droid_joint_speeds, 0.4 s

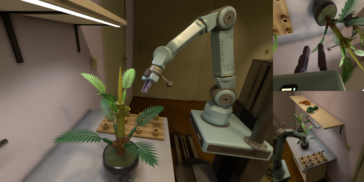R joints 5 11 25 118 35 30 -48, 502 207 1085, 37 50 -78, -47 83 32, 23. Torso joints 500. Base. Camera 470 763 1313, 13 -91 -38, -99 -15 3

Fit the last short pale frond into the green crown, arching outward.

[0.36, 0.11, -0.06, 0.26, -0.10, 0.13, -0.65, 0.68, 0.000, 0.000, 0.000, 0.000]
